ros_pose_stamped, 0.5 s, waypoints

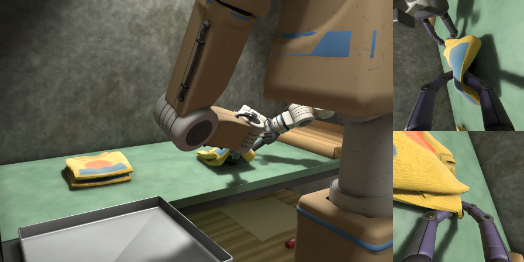R 552 -115 836, 68 49 -54, 72 -30 63, 1, tips 0 -8 147, 0 9 148. L 449 -7 873, 78 -38 -50, -47 18 -86, 2, tips 0 6 147, 0 -12 147. Base. Camera -389 614 1175, 84 -49 -24, -51 -86 1
right_pose: {position: {x: 0.5520, y: -0.1148, z: 0.8355}, orientation: {x: 0.650, y: 0.590, z: 0.476, w: 0.053}}
right_gripper: {position: 0.0006}
right_thumb: {thumb_x: 0.0000, thumb_y: -0.0080, thumb_z: 0.1475}
right_index: {index_x: 0.0000, index_y: 0.0092, index_z: 0.1479}
left_pose: {position: {x: 0.4487, y: -0.0066, z: 0.8732}, orientation: {x: -0.476, y: 0.725, z: -0.428, w: 0.254}}
left_gripper: {position: 0.0016}
left_thumb: {thumb_x: 0.0000, thumb_y: 0.0061, thumb_z: 0.1468}
left_index: {index_x: 0.0000, index_y: -0.0121, index_z: 0.1472}
base: {forward: 0.0000, left: 0.0000, turn_left: 0.000}

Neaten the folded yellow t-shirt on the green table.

right_pose: {position: {x: 0.5466, y: -0.1163, z: 0.8335}, orientation: {x: 0.650, y: 0.590, z: 0.475, w: 0.053}}
right_gripper: {position: 0.0000}
right_thumb: {thumb_x: 0.0000, thumb_y: 0.0071, thumb_z: 0.1403}
right_index: {index_x: 0.0000, index_y: -0.0118, index_z: 0.1383}
left_pose: {position: {x: 0.4432, y: -0.0080, z: 0.8672}, orientation: {x: -0.478, y: 0.725, z: -0.428, w: 0.251}}
left_gripper: {position: 0.0000}
left_thumb: {thumb_x: 0.0000, thumb_y: -0.0153, thumb_z: 0.1350}
left_index: {index_x: 0.0000, index_y: 0.0191, index_z: 0.1305}
base: {forward: 0.0000, left: 0.0003, turn_left: 0.000}
